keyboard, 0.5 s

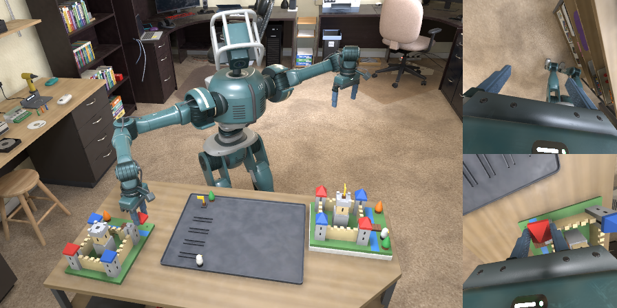R -374 867 881, 0 100 0, -33 0 -94, 39. L 460 691 1377, 0 100 0, -84 0 -55, 110. Base. Camera 1006, -3 57 82, 100 5 0

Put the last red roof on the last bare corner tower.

R> a40 f15 s1 q4 x11
